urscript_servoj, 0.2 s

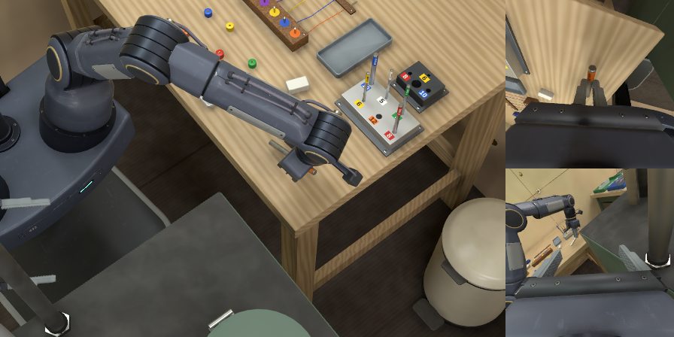R joints -12 -12 -12 128 66 45 96, 384 -95 238, 51 81 -28, 71 -58 -39, 110. L joints -13 48 -46 63 1 90 -18, 498 366 53, -36 9 -93, 4 -99 -11, 11. Torso joints 423. Camera 990 -159 1383, -36 30 -88, 70 72 -4
servoj([-0.2032, -0.2147, -0.2096, 2.2382, 1.1453, 0.7841, 1.6765]) # right
rq_move(0) # right
servoj([-0.2204, 0.8367, -0.7997, 1.0988, 0.0147, 1.5712, -0.3135]) # left
rq_move(229) # left
set_torso([0.423])

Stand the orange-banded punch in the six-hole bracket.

servoj([-0.2796, 0.7395, -0.8813, 1.1836, 0.0200, 1.4256, -0.2475]) # left
rq_move(255) # left
